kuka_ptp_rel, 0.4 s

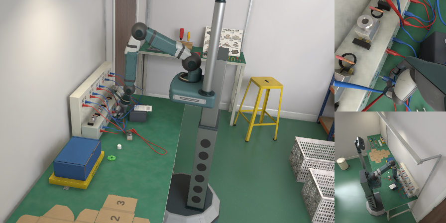R joints -11 58 120 -14 115, 494 110 830, 35 62 -70, -2 -74 -67, 1, tips 17 35 106, 19 56 108, 7 46 61. Torso joints 769. Base. Camera -120 1718 1824, 15 -87 -47, -97 -21 8

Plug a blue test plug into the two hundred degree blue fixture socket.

PTP_REL {A1 0.18, A2 0.25, A3 -1.57, A4 1.34, A5 -0.17}
GRIP(0.0)
SET_index({index_x 0.3, index_y -1.0, index_z -0.7})
